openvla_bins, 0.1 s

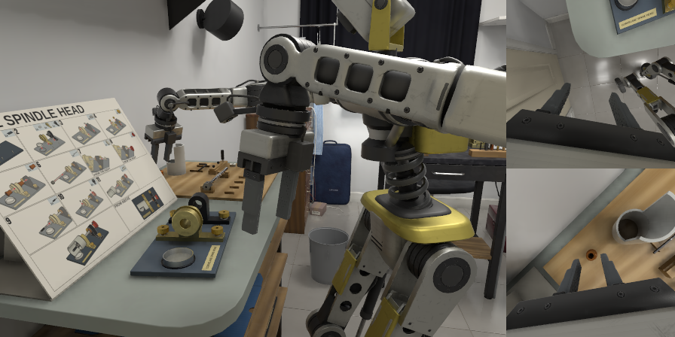R -307 -33 1223, -23 85 47, 68 -21 71, 37. L 21 67 513, -12 96 24, 60 -12 79, 72. Base. Camera 1229, -2 -97 -26

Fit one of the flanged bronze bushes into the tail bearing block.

128 136 131 128 128 128 87 128 128 128 128 128 128 167 128 128 128
